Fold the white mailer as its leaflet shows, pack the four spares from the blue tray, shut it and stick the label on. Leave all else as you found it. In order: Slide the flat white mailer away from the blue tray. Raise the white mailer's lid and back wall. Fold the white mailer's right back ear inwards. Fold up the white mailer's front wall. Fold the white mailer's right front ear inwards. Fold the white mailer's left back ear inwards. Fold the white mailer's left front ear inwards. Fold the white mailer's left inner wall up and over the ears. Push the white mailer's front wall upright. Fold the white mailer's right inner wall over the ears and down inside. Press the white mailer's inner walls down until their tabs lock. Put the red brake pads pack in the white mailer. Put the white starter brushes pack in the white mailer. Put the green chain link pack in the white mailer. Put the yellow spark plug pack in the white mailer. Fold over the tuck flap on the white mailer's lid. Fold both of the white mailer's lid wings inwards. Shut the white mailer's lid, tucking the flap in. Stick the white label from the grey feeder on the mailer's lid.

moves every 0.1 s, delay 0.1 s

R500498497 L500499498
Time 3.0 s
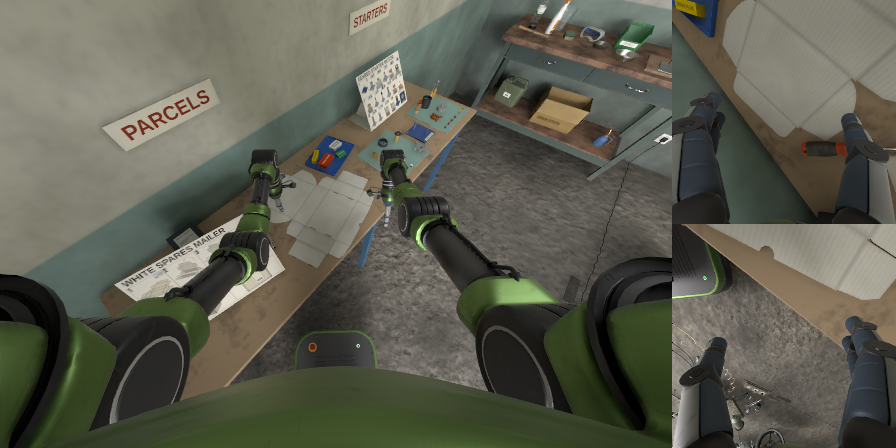C560 R545705387500600500498500600126t500425646i512574647m488574647e546619322 L433697405499588548502548412126t500575645i512426647m488426647e436634307 E498559

B500498501
B500493505
B501487511
B501480517
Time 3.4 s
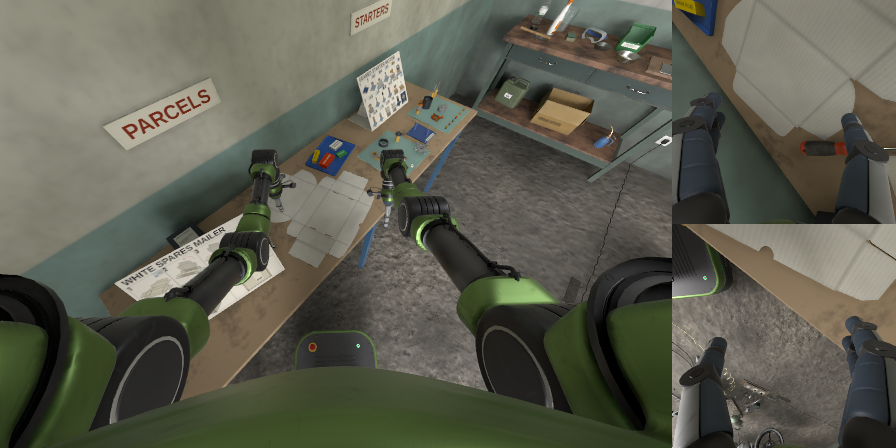C560 R545705387500600500498500600126t500425646i512574647m488574647e547619322 L434697405499588548502548412126t500575645i512426647m488426647e436634307 E498559

B501473521
B502466526
B502460531
B503455535
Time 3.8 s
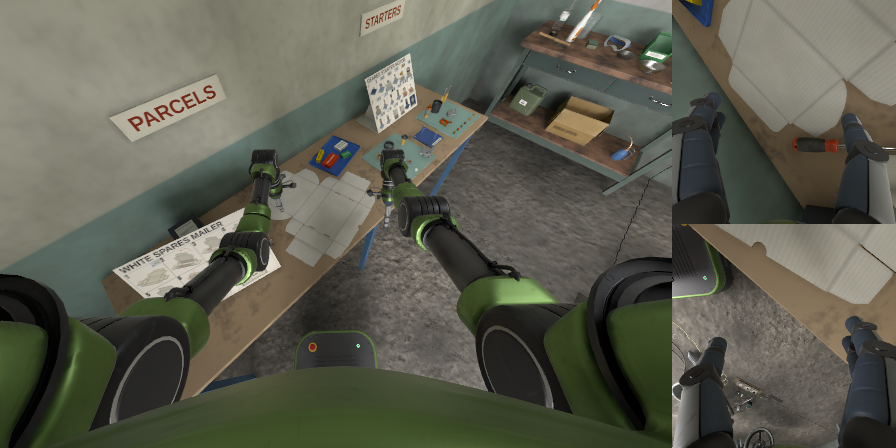C560 R545705387500600500498500600126t500425646i512574647m488574647e546619322 L434697405499588548502548412126t500575645i512426647m488426647e435635307 E498559

B503451539
B504446543
B504442546
B505439548
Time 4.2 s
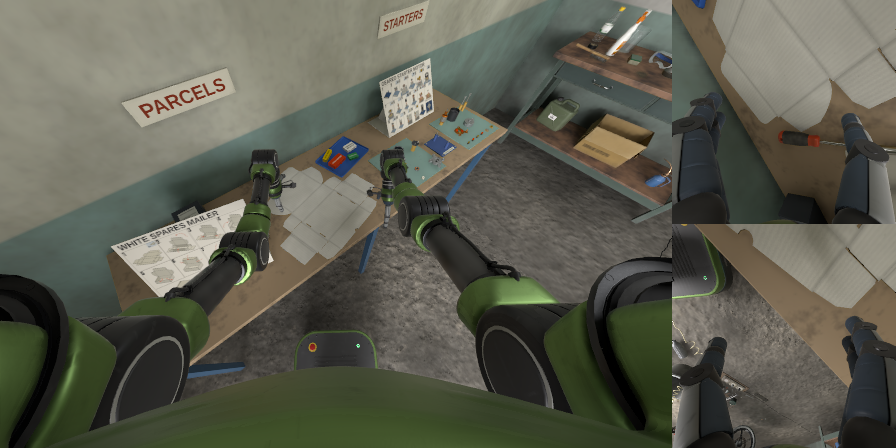C560 R545705387500600500498500600126t500425646i512574647m488574647e545619322 L434697405499588548502548412126t500575645i512426647m488426647e435634308 E498559

B505437550
B505434552
B505433553
B506432554
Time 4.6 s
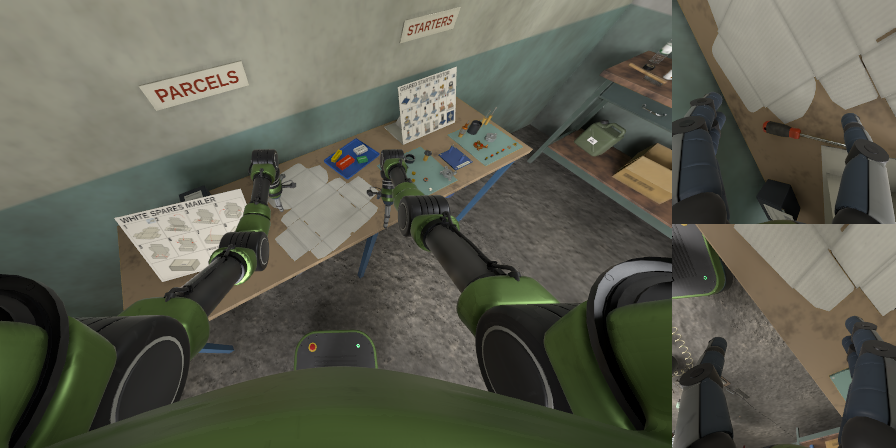C560 R545705387500600500498500600126t500425646i512574647m488574647e544619322 L434697405499588548502548412126t500575645i512426647m488426647e434634308 E498559

B506432554
B505433553
B505435552
B505436551
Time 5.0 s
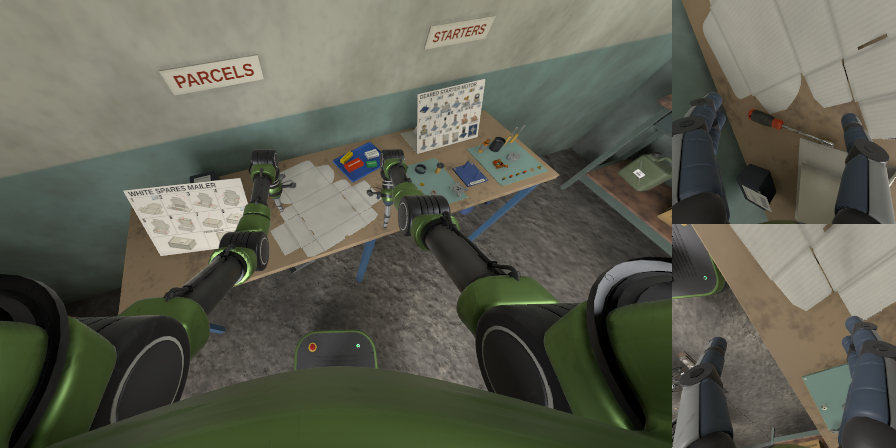C560 R545705387500600500498500600126t500425646i512574647m488574647e544619322 L433697405499588548502548412126t500575645i512426647m488426647e433634308 E498559

L499499499 B505439549
B504443546
B504447542
B503450539
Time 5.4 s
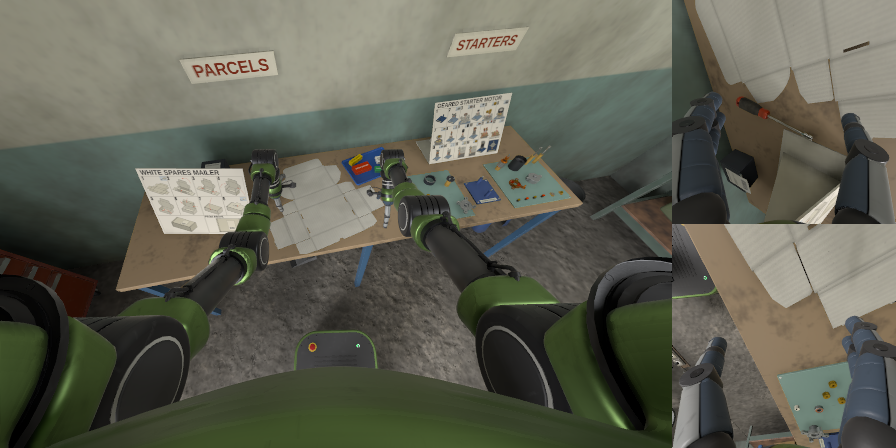C560 R544705387500600500498500600126t500425646i512574647m488574647e544619322 L433697405499588548502548412126t500575645i512426647m488426647e433634308 E498559

B503455535
B502461531
B502468526
B501474521
